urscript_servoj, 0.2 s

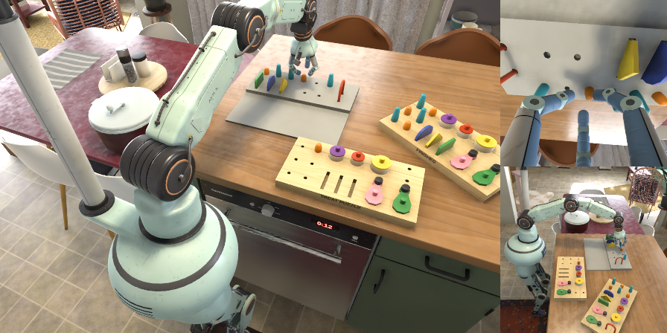R joints 5 54 51 0 57 -72, 725 -66 1009, 23 -2 -97, 39 92 7, 32, tips 0 -24 146, 21 12 147, -21 12 146. Torso joints 321. Base. Camera -344 -430 1690, 59 35 -73, 45 -89 -6
servoj([0.0900, 0.9493, 0.8975, 0.0043, 0.9953, -1.2483])
rq_move(197)
set_thumb([0.000, -0.024, 0.146])
set_index([0.021, 0.012, 0.147])
set_middle([-0.021, 0.012, 0.146])
set_torso([0.321])
set_base([0.000, 0.000, 0.0000])

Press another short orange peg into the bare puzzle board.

servoj([0.0729, 1.0528, 0.7667, 0.0038, 1.0085, -1.2450])
set_thumb([0.000, -0.023, 0.146])
set_base([0.000, 0.000, 0.0001])
